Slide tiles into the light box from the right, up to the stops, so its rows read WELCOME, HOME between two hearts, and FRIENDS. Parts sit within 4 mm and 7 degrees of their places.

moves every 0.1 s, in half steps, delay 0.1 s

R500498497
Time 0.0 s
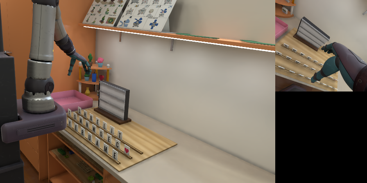C516 R418579599500600500576500565096t515488623i521606624m504606625r487607622l472604602e407484501

Rm500498500
Ri498500500m500481499r500489501l500498501
Ri496500500m500456485r500458494l502476507
Ri495500500m502445462r502437467l506446496
Rm502460456r503450448l507439468
Ri498500500l505462455
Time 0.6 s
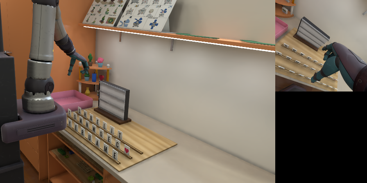C516 R418579599500600500576500565073t515488623i516605624m505547590r489543590l477549597e407484501

Rl501489465
Rm500499494l500500486
Rm500500495r500501495l501500495
R500496497l501501497
R500486497r500500498l501500498e500488500
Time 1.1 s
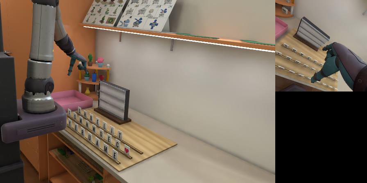C516 R418579599500600500576500565072t515488623i515605624m506544574r490540567l479538561e407484501

R500472497r500500499l500501499e500474500
R503458497e500458500
R503446497e498450499
R501436496e498446496
R500434497e498446496
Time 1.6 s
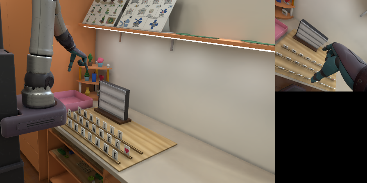C516 R418570599500600500576500565072t515488623i515605624m506543574r490540566l479539560e407476501

R500440497e500446497
R501446498e500448500
R501450498e500448503
R500448497e502448501
R500448497e502448501
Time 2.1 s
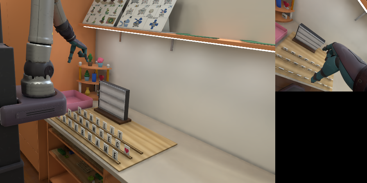C516 R418558599500600500576500565072t515488623i515606624m506543574r490540566l479539560e407465501

R500446497e500448500
R500448497e500448500
R500448497e502448501
R501450496e502448501
R501448496e502448501
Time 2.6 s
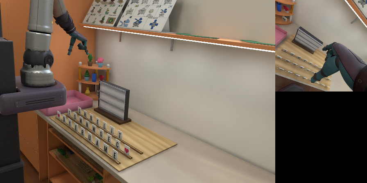C516 R418547599500600500576500565072t515488623i515606624m506543574r490540566l479539560e407454501

R501448496e500448500
R500450497e500448503
R501458498e502448507
R500472497e504460508
hold
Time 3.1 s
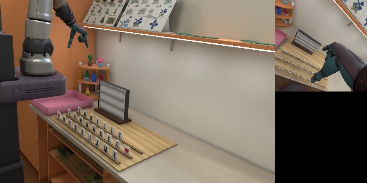C516 R418538599500600500576500565072t515488623i515606624m506543574r490540566l479539560e407443501

hold
hold
hold
hold
B501503500
B505512500
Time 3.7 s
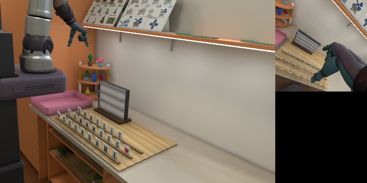C516 R418537599500600500576500565072t515488623i515606624m506543574r490540566l479539560e407442502

B511526500
R499500504 B515535500
B515534500
B510522500
hold
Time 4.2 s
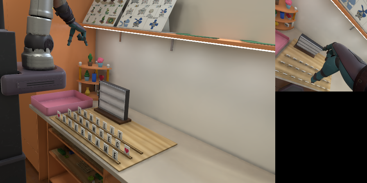C516 R412538616500600499576500565072t515488623i515606624m506543574r490540566l479539560e402442517

hold
hold
hold
hold
hold
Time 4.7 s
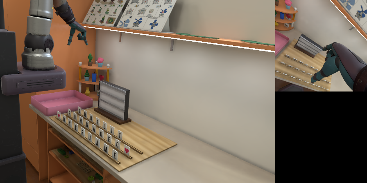C516 R413537613500600500576500565072t515488623i515606624m506543574r490540566l479539560e403442516

hold
hold
hold
hold
hold
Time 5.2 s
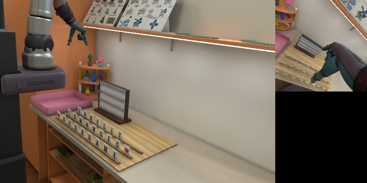C516 R413537614500600500576500565072t515488623i515606624m506543574r490540566l479539560e402442516

hold
R498504496499498502500
R493518496498496506500
R485542496496492515500
R475564495495488525500
R468584491494484532500e513506537
R461596490496482539500e514510546
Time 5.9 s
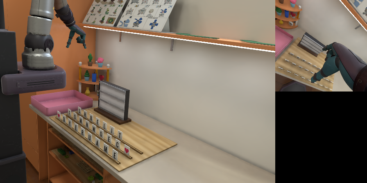C516 R410545613491600497572509569072t515488623i515606624m506543574r490540566l479539560e405443520

R458604491499482541500e516514555
R461606490506486542500e521518562
R471604491512494539500e524520568
R488600490518500534500e523524572
R509594489523508525500
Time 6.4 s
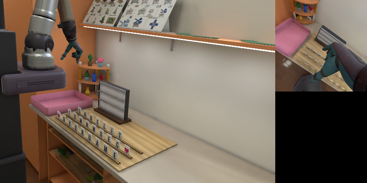C516 R401567612463593496559527576072t515488623i515606624m506543574r490540566l479539560e409447534

R534588484527516512500e519532574
R556582477525522498500e516536571
R577574468523526485500e512536570
R593566458516528475500e510538566
R601556446512526468500e506536560
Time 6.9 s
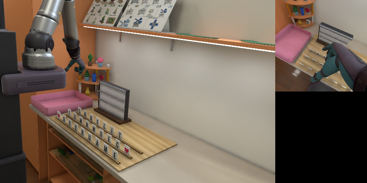C516 R410585609460590517567516572072t515488623i515606624m506543574r490540566l479539560e413454549

R600546441505524463500e504534554
R591534438503522463500e501532545
R576522444500518466500e500526537
R558514453499514473500e498520527
R537506469497508482500e499512517
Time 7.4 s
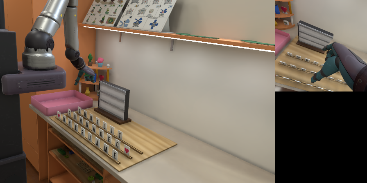C516 R431594598487596525580495560072t515488623i515606624m506543574r490540566l479539560e414460558

R517502483e498506509
hold
hold
hold
hold
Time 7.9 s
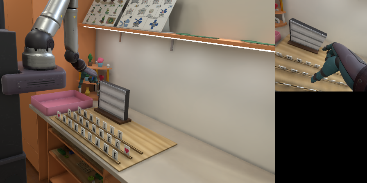C516 R435595595493597524581491558072t515488623i515606624m506543574r490540566l479539560e414461559

hold
R500498494
R500496494
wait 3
R505518491t500505501i500495501
R513538485t500512501i500489501
R526568475t500513501i500486501
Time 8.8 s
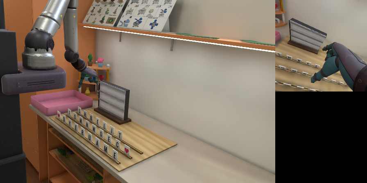C516 R435596594494597524581491558067t515491624i515602625m506543574r490540566l479539560e416463561

R534588469t500511498i500486493
R538602464t500510492i500487486
R538608461t500513484i500488483
R538608461503500500500t501510485i501490489
R538608461t501511490i501490496e569634542
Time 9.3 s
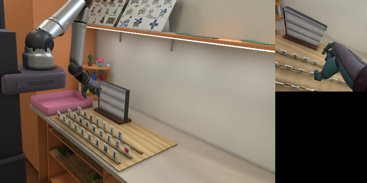C516 R442616588493597524581491558033t516513613i516578609m506543574r490540566l479539560e432486575

R538608461t501511496i501488500e559632532
R538606461t501510498i502488500
R537604463t501509500i501495500
R535598464500502500500t501506500i501496500
R530580471t500505500i500498500
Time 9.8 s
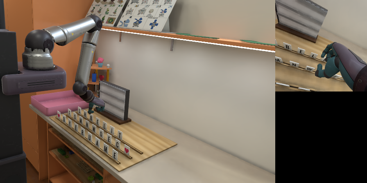C516 R450639581493597525581491558012t517527607i518564608m506543574r490540566l479539560e444514579

R521558478t499496499i500497499l500500499
R513532488t500502497i501492496m500500498r500500498l500500498
Rt500502500i500499500m501500500r500500499l500500499
R501502496i500502501m500500501l500500501
Rt500499501i499502501r500500501l500500501
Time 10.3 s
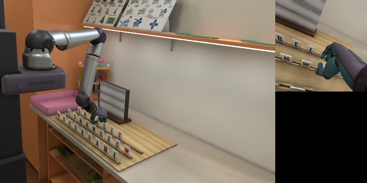C516 R454649578493597525581491558006t517531606i518559607m506543573r490540565l479539559e447522578

Rt500501500i499502500
R497502500
R491518508
R483536517
R476550522
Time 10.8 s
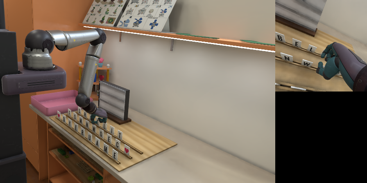C516 R453652579493597525581491558006t517532606i518562607m506543574r490540566l479539560e446525579

R476554522
R483546514
R491534508
R496520502
R500508500e490510505
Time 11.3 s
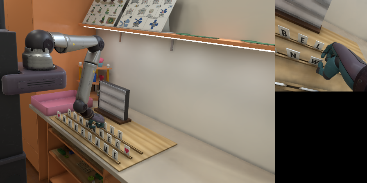C516 R450661582493597525581491558006t517532606i518562607m506543574r490540566l479539560e444533580

Re495502503
Rt500505500i500496500
hold
Ri500495500
Ri500495500
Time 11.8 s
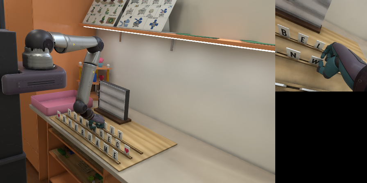C516 R450661583493597525581491558000t517537606i518559608m506543574r490540566l479539560e444533581

Ri500495500
Rt500501500i500495500
Rt500496501i500495500
Rt501502498i501496497m500500499r500500499l500500499
Rt501510495i502491494m500500497r500500497l501500498
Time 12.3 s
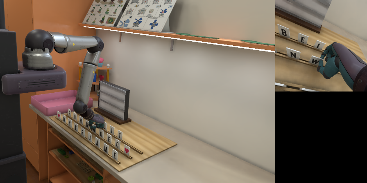C516 R450661583493597525581491558000t517536606i519552608m506543574r490540566l478539559e444533581

Rt502517490i503487490l501500497
R500494497t502515492m500500497r500500497
R500470497t502515491i503486491m500500497r500500497l501500497
R501440498m500500497r500500497
R510406503m500500497r500500497l500500498
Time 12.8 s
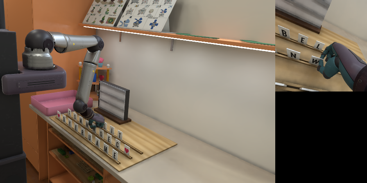C516 R450657583493597525581491558000t517538606i519552607m506543569r490540561l479539555e444530581

R522386511m500500497r500500497l500500498
R546388526
R569404543m500500497r500501498l500501498e500376472
R591422556e503398466
R602434562
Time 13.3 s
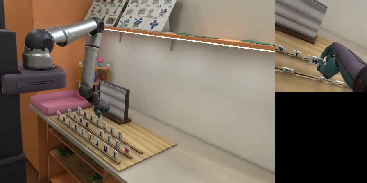C516 R460636589494597525581491558000t517538606i519552608m506543564r491541558l479540552e444504576

R608438565m500501499r499501499l500501499
R608440565
R608442568
R607448569m500501499r500501499l500501499
R604456575
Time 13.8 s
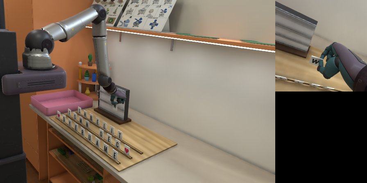C516 R483624604493597525581491558000t517538606i519552608m506544563r490542557l478541551e448492567

R602466578
R586478572
R567488560
R537494537
R517498517
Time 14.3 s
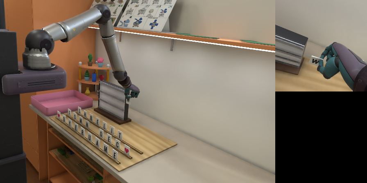C516 R500620619493597524581491558000t517538606i519552608m506545563r490542556l478542551e454493563

hold
hold
hold
R493500502504498501500
R488500511507498504500
R480500517507498504500
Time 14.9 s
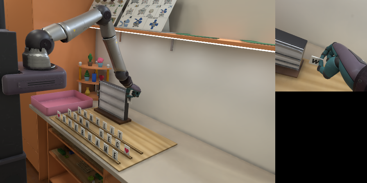C516 R500620621493596526581490558000t517538606i519552608m506545563r490542556l478542551e455494563

R478498523505498504500
R474498525
R472498526
R471498528
R470498529e463504534
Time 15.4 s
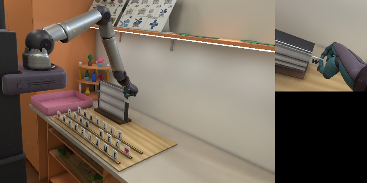C516 R495620626491596528580491559000t517538606i519552608m506545563r490542556l478542551e452495566

R471498528e464504533
R476498522e470504527
R486498514e486504514
hold
R498498499
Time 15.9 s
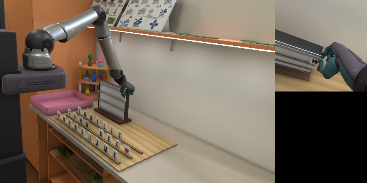C516 R490620631491596528581491559000t517538606i519552608m506545563r490542556l478542551e446495571

hold
hold
Rt501508496i501493496
Rt500499500i500499500
Rt500498500i500502500
Rt500495500i499504500
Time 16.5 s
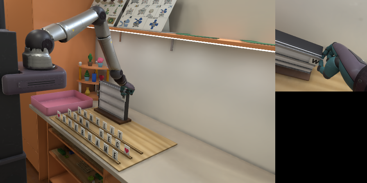C516 R490620631491596528581491559000t517537606i519552608m506545563r490542556l478542551e446495571

Rt500492501i499510500m500500502r500499502l500499501
Rt500495500i499509500m500497504r500497503l501497503
Rt500499500m500498507r500499506l501498505
Ri500501500m500499507r500499504
R510498485m500501506r500500503l500500502
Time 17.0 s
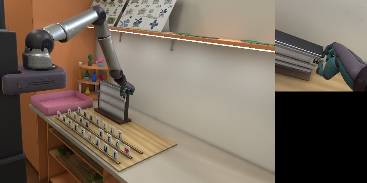C516 R490620631491596528580491559006t517531606i518562608m506543568r490540561l479539555e446495571

R526496467m500501504r500500502l500500503
R537500437m500500502r500500502
R535508406m500500502r500500502l500500503
R520518383500500500500r500500502
R505526370498500499500r500500502
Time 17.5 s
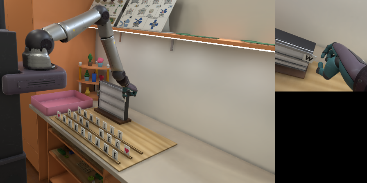C516 R496621620491596528581491559006t517532606i518562608m506543574r490540564l478539559e455494563

R496530368l501500501
R492534367
R492534367500502500500e539518463
R493534366
R492534364498502499500
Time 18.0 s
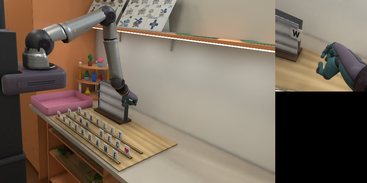C516 R496627593492596527581490558006t517532606i518562608m506543574r490540566l479539560e463496554

R490534366
R490532366498500499500
R492532367
R492532367
R492534367
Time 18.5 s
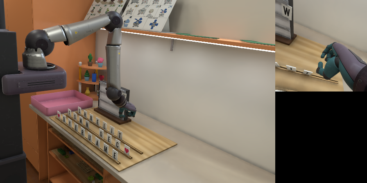C516 R494635564493596526581490558006t517532606i518562608m506543574r490540566l479539560e473503543

R492534367498500499500e540548440
R493534366
R492534367
R492534367498502499500
R490534369
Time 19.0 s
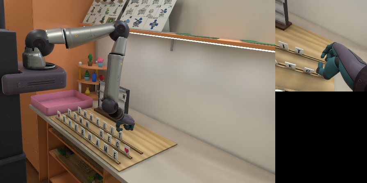C516 R493642536493596526581490558006t517532606i518562608m506543574r490540566l479539560e481514528

R490538369
R492540383
R492542404
R493534437
R496520468
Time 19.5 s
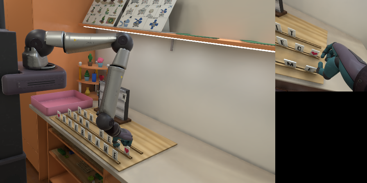C516 R492651511494596526581490557006t517532606i518562608m506543574r490540566l479539560e485526513

hold
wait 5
R499498502
hold
hold
R497500500
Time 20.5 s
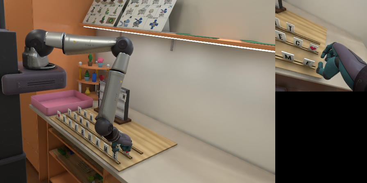C516 R491652508494597525581490557006t517532606i518562608m506543574r490540566l479539560e485527512

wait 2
R489516509
R482532519
R478548523497500500500
R483548520
R488534511
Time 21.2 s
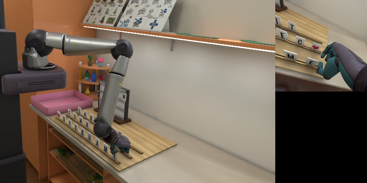C516 R489658511494597525581491557006t517532606i518562608m506543574r490540566l479539560e485533513

hold
hold
Rt500505500i500495500
hold
Ri500495500
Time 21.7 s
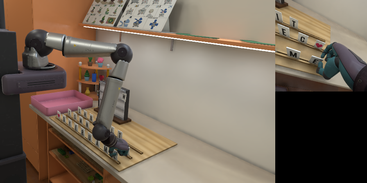C516 R488661512494597524581491557002t517534606i518560608m506543574r490540566l479539560e485535513

Ri500495500
Ri501495500
Rt500501500i501495500
Rt500502500
Rt500500499i500499499
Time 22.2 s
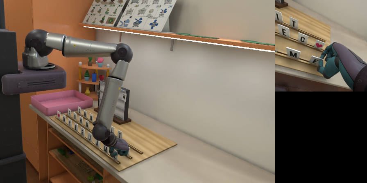C516 R488661512494597524581491557000t517537607i519553609m506543574r490540566l479539560e485535513

Rt501506496i501494496m500500498r500500499l500500499
Rt502512493i502489492m500500497r500500497l500500497
R497496500t502515491i503486490m500500497
R497472500m500500497r500500497l501500497
R499444502t502516491i503485490m500500497r500500497l501501497e501454514
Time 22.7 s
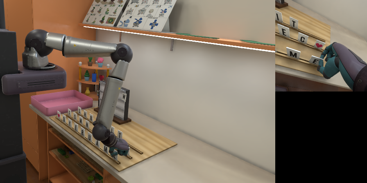C516 R488661512494597524581491557000t517538606i519552608m506543571r490540563l479539557e485534513

R501410508m500500497e498416524
R501394524m500500497r500500497l500500498e490402539
R505400556m500500497r500500497l500500498e483398551
R508422590e476410566
R511446614m500500497r500501498l500501498e472428573
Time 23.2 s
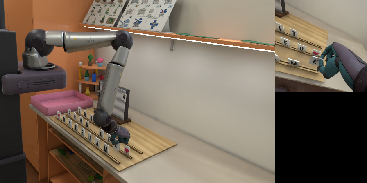C516 R489643518494597524581491557000t517538606i519552608m507543566r491540559l479540553e483514522

R510462624e468442578
R512470628502498501500e465450578
R514472629m500501498r499501499l500501499
R514472629
R514472629501500498500
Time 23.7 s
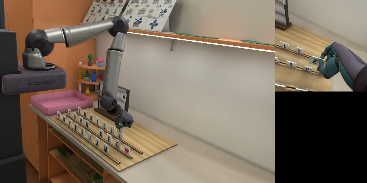C516 R492635545493597524581491558000t517538606i519552608m507544563r490541557l478541551e475503538

R512472628m500501500r500502499
R514472629
R512472628
R514472629
R512472628
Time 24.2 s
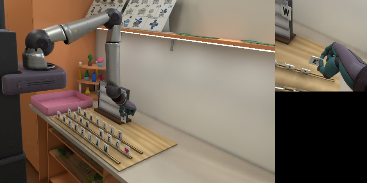C516 R495629573494597525581491558000t517538606i519552608m507545563r490543556l478542551e466496550

R514472629
R515472628
R515472628
R513472627
R513474624
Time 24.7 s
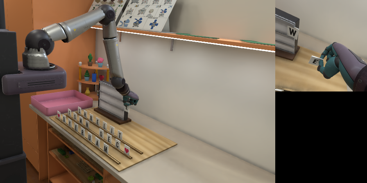C516 R498624601494597525581491558000t517538606i519552608m507545563r490543556l478542551e457493559

R512476607
R508482583
R504488548
R502492520
hold
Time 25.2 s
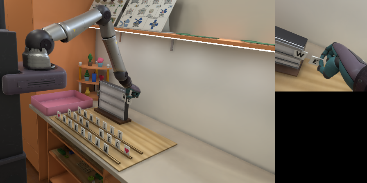C516 R500620620494597524581491558000t517538606i519552608m507545563r490543556l478542551e453494564

hold
hold
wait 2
R501500496
hold
hold
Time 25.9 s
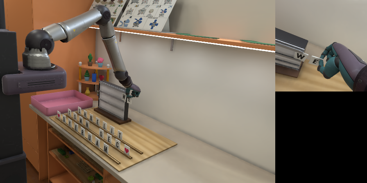C516 R500620620494597525581490558000t517538606i519552608m507545563r490543556l478542551e453494564

hold
R496496502502500501500e499502502
R490496505506500502500e499502502
R483496514
R478498520
R474498525
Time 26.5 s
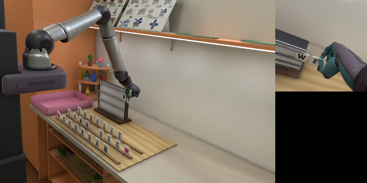C516 R499620622493596527581490558000t517538606i519552608m507545563r490543556l478542551e452494566

R472498526
R471498528
R470498529
R472498526
R476498522
